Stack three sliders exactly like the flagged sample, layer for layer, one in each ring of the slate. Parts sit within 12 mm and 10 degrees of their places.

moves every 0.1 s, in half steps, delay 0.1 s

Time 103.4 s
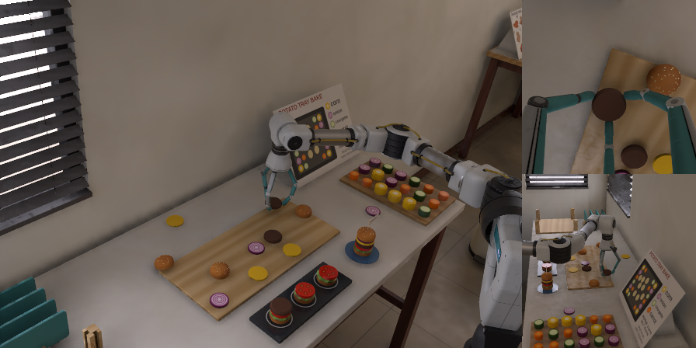C532 R537762619499600501558501419055t500466699i529517699m471517699e630696622

R563476369e523496515
R563474369e516492510
R563476369
R562476367
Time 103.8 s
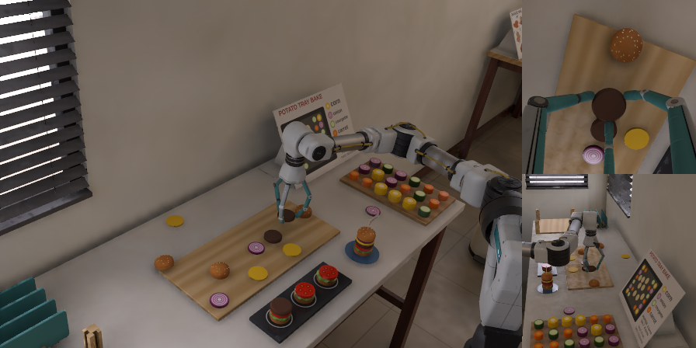C532 R547759598499600501558501419055t500466699i529517699m471517699e635695625

R560478368
R560480368
R561482369
R563484369e474494484
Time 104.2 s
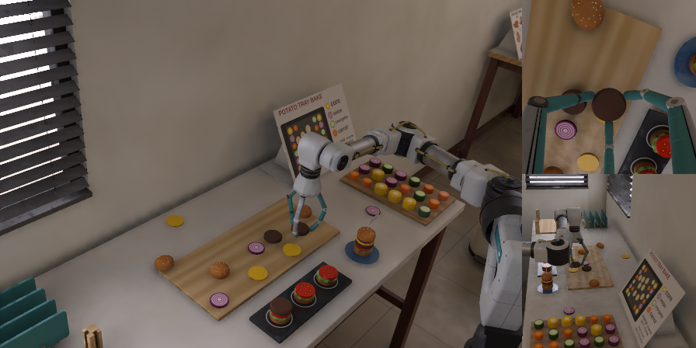C532 R556755578499600500558501419055t500466699i529517699m471517699e634695624

R563486369e467492479
R560492368
R557502376
R552514387
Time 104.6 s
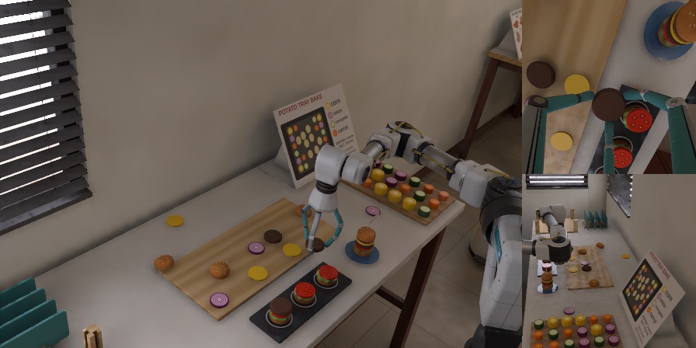C532 R565754557499600500558501419055t500466699i529517699m471517699e629694621

R540528416
R527536443i497498500m503499500
R516532469t500501500i499499500m501500500
R508520485t500499500i501500500m499500500
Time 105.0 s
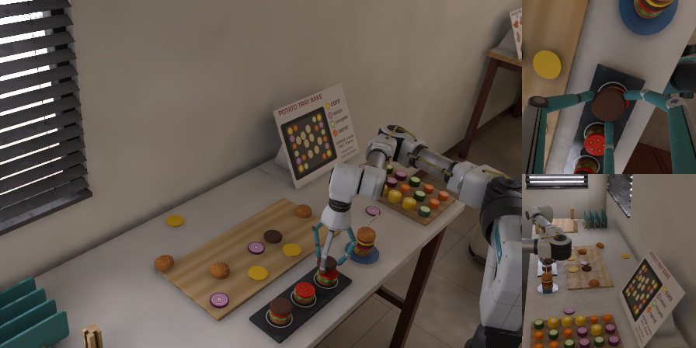C532 R572757542500600500558500419055t500466699i529517699m471517699e623696617

R503508494t500498500i501501500m499500500
Rt500498500i502501500m498501500
Rt500497500i502501500m498501500
Rt500495500i504502500m496502500
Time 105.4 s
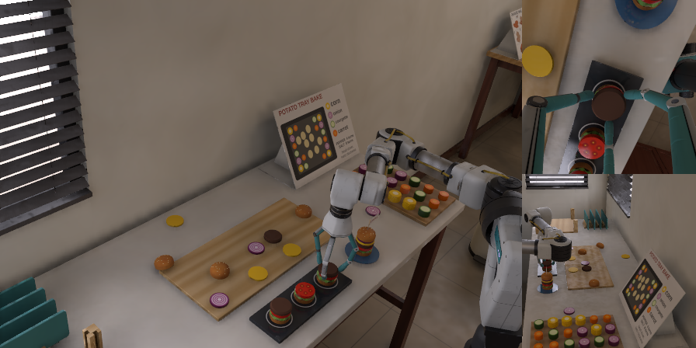C532 R573760541500600500558500419058t500464699i531518699m469518699e623698617

hold
hold
Ri501501500
Rm499501500
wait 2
R501500497
